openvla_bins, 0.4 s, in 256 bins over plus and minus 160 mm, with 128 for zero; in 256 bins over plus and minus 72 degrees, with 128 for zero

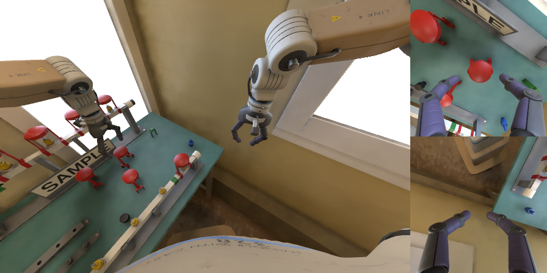R 144 16 484, -1 66 75, -95 -23 19, 30, tips 0 -23 146, 0 23 146. L -374 42 571, 0 69 72, 1 -72 69, 78, tips 0 48 146, 0 -47 146. Base. Camera 587, 0 -66 -75

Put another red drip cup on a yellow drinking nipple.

128 128 128 128 128 128 60 128 128 128 128 128 128 127 132 134 128 128 128 158 128 128 128 128 128 128 128 128 128
